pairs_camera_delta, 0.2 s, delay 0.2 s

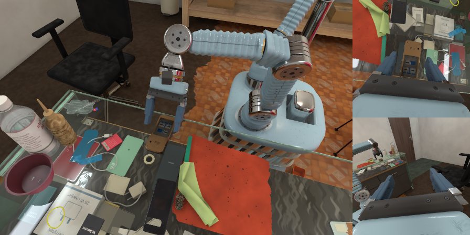R 248 -681 1041, -78 54 -32, -62 -60 50, 94. L -39 16 587, -19 95 23, -95 -24 21, 76. Camera 1369, -2 -62 -79

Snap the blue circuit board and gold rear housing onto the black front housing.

R: position x=+0 y=+0 z=+0 rotation rx=+0.0 ry=-0.1 rz=+0.0 | L: position x=+27 y=-52 z=-23 grip=+18
